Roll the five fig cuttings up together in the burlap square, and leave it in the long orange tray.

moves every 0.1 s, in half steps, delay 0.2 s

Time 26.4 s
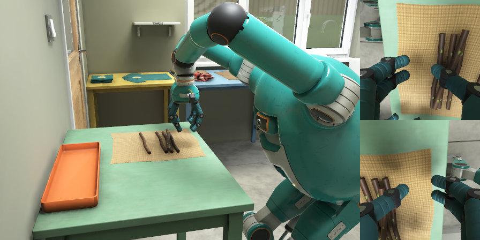C517 R503587541503600501598496521031t500476645i512523647m488523647e518520614 L506585504503600501402503479030t500524645i512477647m488478646e526500439

L506522497
hold
hold
hold
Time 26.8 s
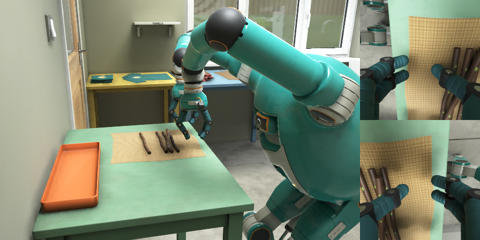C517 R503588537503600501598496521031t500476645i512523647m488523647e514519610 L510590502503600500402503479031t500524645i512476647m488477646e524503434

R483500489t500505500i500495500m500495500 L489500489
R464500475 L476498476
R441498459500498500500t500505500i500495500 L463498463
R424496449500496500500i500498500m500498500 L452498452
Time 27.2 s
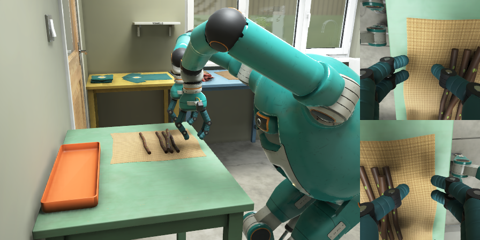C517 R501587536503600501598497521027t500477645i512522647m488522647e513519609 L509590500504600500402504479031t500524645i512476647m488477646e524503433

R415496443500496500500t500507498i500495499m500495499 L443498443
R411498438500496502500t500502500i500498500m500498500e454500424 L437498438
R409502438500496502500t500499500i500499500m500499500e458500422 L438504445
R414510445t500497501 L443510459
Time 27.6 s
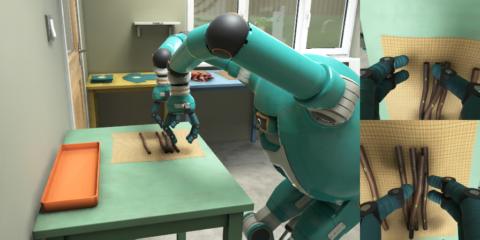C517 R485587524504600501597496524017t500483645i512517646m488517646e504520597 L498589489504600500402504479031t500524645i512476647m488477646e524506425

R437530459500498502500 L452518476500500502500
R460550475500498502500 L463526489
R481552488500498502500 L478528496
R494542497 L490526499
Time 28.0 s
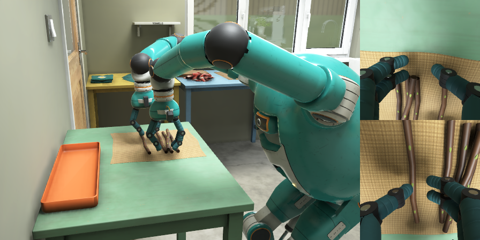C517 R469591513504600501597496526018t500481645i512517646m488517646e496522582 L487592481504600501402504479031t500524645i512476647m488477646e523510420

R500522500 L498516500
L500506500
hold
hold
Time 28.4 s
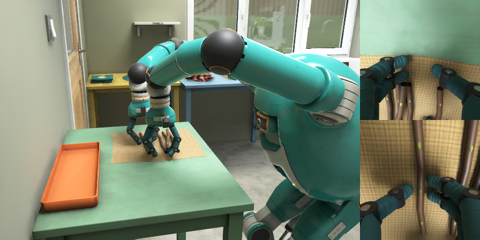C517 R467597512503600501596497526018t500482645i512517646m488517646e494526579 L485596481503600500402503479031t500524645i512476647m488477646e522514421

Rt500503501i500496500m500496500 L497500506
L497500512
Rt500503501i500495500m500496500 L497500516
Rt500501500i500499500m500499500 L497500514
Rt500507497i500494498m500494498 L497500514
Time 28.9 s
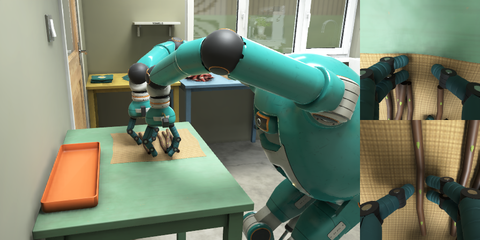C517 R467597512503600501597497526015t500483645i512516647m488516646e494526580 L484596482503600500402503479031t500524645i512476647m488477646e521514422

Rt500513495i500489496m500490496 L497500512
R502506502t500517493i500487495m500487495 L497500508
R502502502i500487495 L500498502
R502486502 L503484492
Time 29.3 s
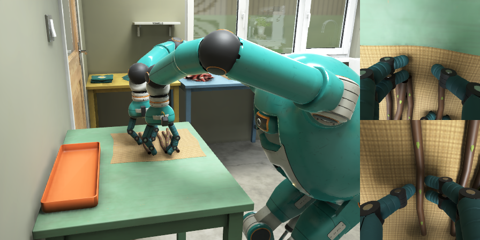C517 R467597512503600501596497526012t500485645i512514647m488514647e494526580 L484596485503600500402503479031t500524645i512476647m488477646e520514425

R506470501 L509468485
R518462502500502500500 L528458498e519466490
R532470503500504500500 L548458520
R542484506500504500500 L567478544
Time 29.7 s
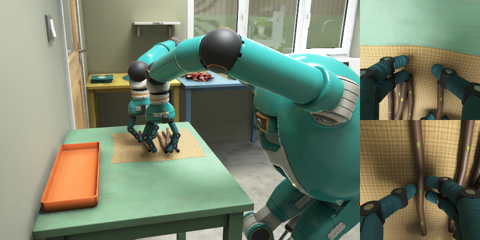C517 R467594512503600501596497526011t500486645i512514647m488514646e495525580 L484593484503600500402503479031t500524645i512476647m488477646e522513423

R544500506500504498500 L577498559
R532516505e505496510 L579510561
R516524501500502500500 L570510554
R506516501 L553508541500500498500
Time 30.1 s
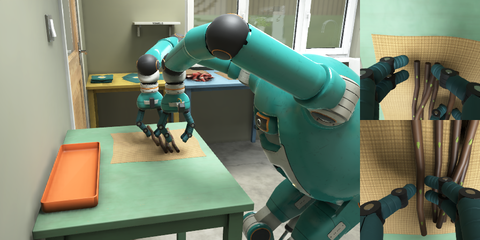C517 R475590513503600501597497524011t500486645i512514647m488514646e496523583 L496588490503600501402503479031t500525645i512476647m488477646e524506426

L536504527
L519502514
hold
L500500500
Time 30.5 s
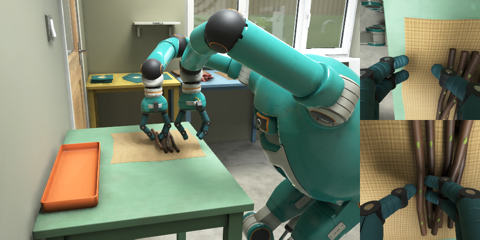C517 R478594514503600501597497523011t500486645i512514647m488514646e497523584 L509589501503600500402503479031t500524645i512476647m488477646e524504433

hold
Rt500511495i500490496m500490496
Rt500504499i500497499m500497499
Rt500499500i500501500m500501500
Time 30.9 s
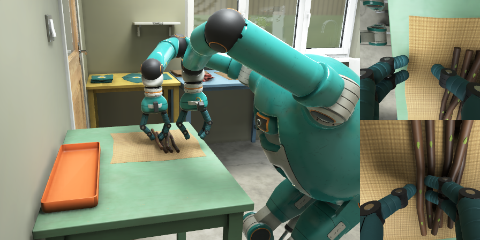C517 R478594514503600501597497522011t500486645i512514647m488514646e497523584 L510590502503600501402503479031t500524645i512476647m488477646e524504434

R498500498t500498500i500502500m500502500
Rt500497500i500503500m500503500
R500502500i500503500m500503500
hold
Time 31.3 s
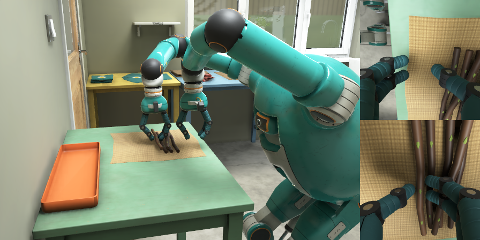C517 R478594514503600501597497522014t500484645i512516647m488516647e496523584 L510590502503600501402503479031t500524645i512476647m488477646e524504434

Ri500503500
Ri500503500
R500500500i500503500m500502500
R500494500i500503500
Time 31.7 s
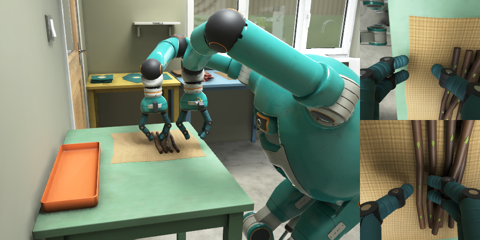C517 R478594513503600501597497522018t500482645i512517647m488518646e496523584 L510590502503600501402503479031t500525645i512476647m488477646e524504434

R500476500i500501500
R504458504t500499500
R526454522t500498500i500499500
R550460544
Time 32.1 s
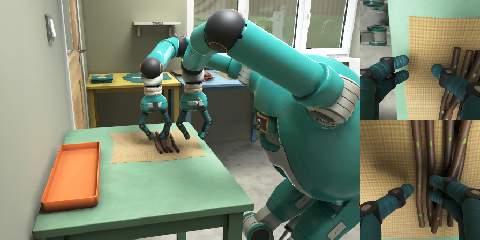C517 R478593514504600501597496522020t500482645i512520646m488519646e497522584 L510590502503600501402503479031t500524645i512476647m488477646e524504434

R569476564500502500500i500499500m500499500
R580494575
R580504573e554496577
R573506564500502498500e553498567
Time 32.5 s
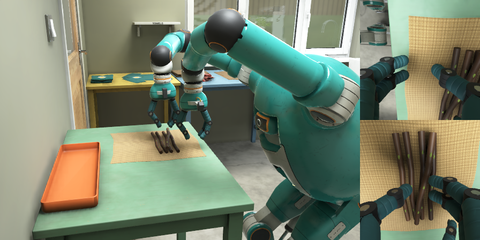C517 R487584522503600501598497522022t500480645i512520646m488520646e503519594 L510590502503600501402503479031t500524645i512476647m488477646e524504434

R552514545
R530522525
R511516511
hold
